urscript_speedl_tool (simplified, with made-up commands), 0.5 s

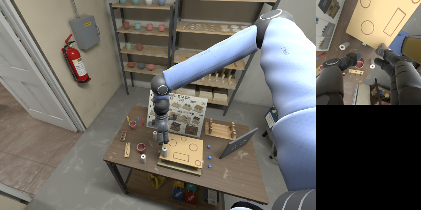R 18 702 474, 1 100 -3, 21 -3 -98, 36, tips 0 -30 176, 15 29 178, -15 28 178. Base. Camera 905, 0 68 73, 100 0 0

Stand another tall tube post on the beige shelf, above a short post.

speedl(in_tool([-0.025, -0.194, 0.110, 0.02, 0.00, 0.36]), a=5)
rq_move(195)
set_thumb([0.000, 0.000, 0.000])
set_index([0.000, 0.000, 0.000])
set_middle([0.000, 0.000, 0.000])
set_base([0.000, 0.000, 0.000])
